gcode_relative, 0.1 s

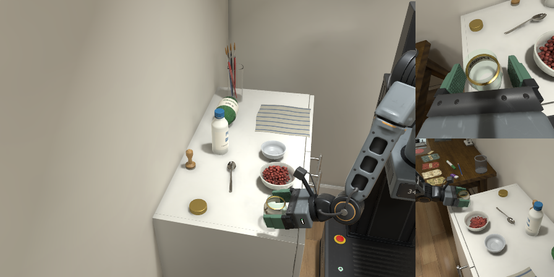R 378 -437 50, -12 -93 -35, -99 12 0, 84. Camera 1096 -401 790, -78 -23 -58, -25 97 -4

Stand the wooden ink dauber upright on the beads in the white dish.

G91 G1 X0.9 Y6.2 Z3.8
